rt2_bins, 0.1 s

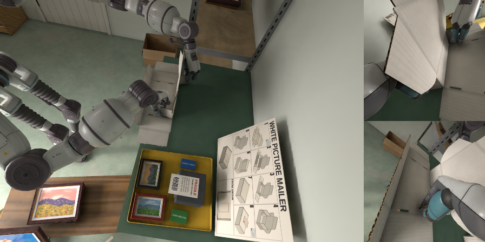R 746 -35 877, 21 -14 -97, 35 94 -6, 0, tips 21 42 153, 26 60 152, 8 57 85. L 848 198 891, -6 -5 -100, -61 79 0, 0, tips 21 -47 153, 25 -62 155, 9 -56 78. Base. Camera 818 -557 1692, 4 51 -86, 98 14 12

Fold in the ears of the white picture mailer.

0 128 131 128 129 127 124 255 128 128 128 128 128 128 128 128 128 128 127 128 128 129 127 254 128 128 128 128 128 128 128 128 128 128 128 128
